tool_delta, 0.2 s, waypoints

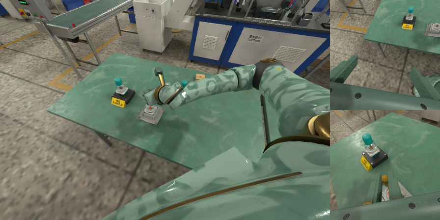R -77 405 399, -52 56 64, 77 -1 64, 13. L -440 155 28, -9 73 67, 92 32 -21, 110. Base. Head -26 54. Camera 583, 0 81 59, 100 0 0

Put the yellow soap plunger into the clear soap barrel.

R496499502500500500487 L500500500 B500500500
